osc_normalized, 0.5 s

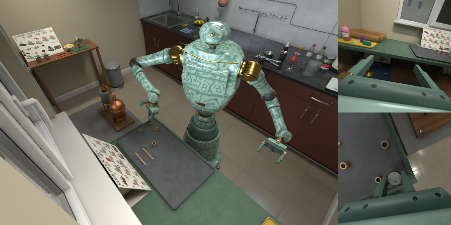R 342 -317 85, 19 -12 -97, -53 -85 0, 34. L 290 498 86, 95 -31 -7, -31 -95 -5, 110. Base. Camera 1117 285 1058, -63 -36 -69, -48 88 -2

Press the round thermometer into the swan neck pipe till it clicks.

[0.073, -0.264, 0.298, 0.000, 0.000, 0.000, 0.53, 0.000, 0.000, 0.000, 0.000, 0.000, 0.000, -1.00, 0.000, 0.000, 0.000]
